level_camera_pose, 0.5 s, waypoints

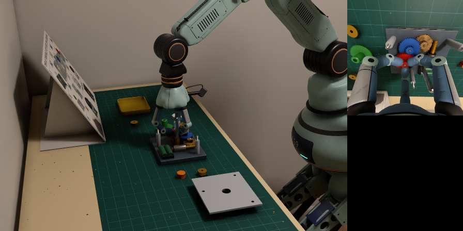R -16 580 1219, 1 100 0, -25 0 -97, 10, tips 0 -14 132, 11 6 132, -11 6 132. Base. Camera 621, -1 40 92, 100 3 0
R496645555501600500475500403010t500500500i500500500m500500500 B500500500

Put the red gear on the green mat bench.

R496637555501600500473500404000t500507496i491495493m509495495
